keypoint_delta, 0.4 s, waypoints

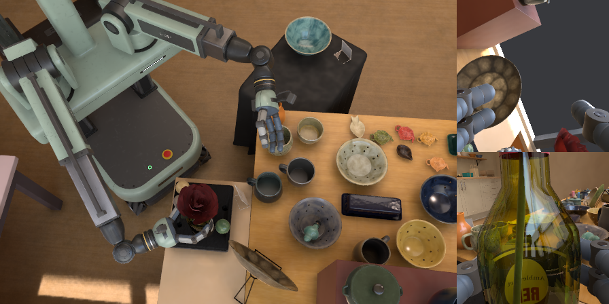R -139 1239 303, 91 4 42, 42 -1 -91, 60, tips 0 -41 145, 12 36 146, -12 37 146. L 69 1027 449, 7 23 -97, -41 -88 -24, 66, tips 0 42 145, 12 -41 147, -12 -41 147. Camera 1988, -4 92 39, 100 4 0

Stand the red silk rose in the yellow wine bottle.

R500500501497500503501499495t500497500i500503500m500503500 L500499500498497500502505502t500500500i500500500m500500500
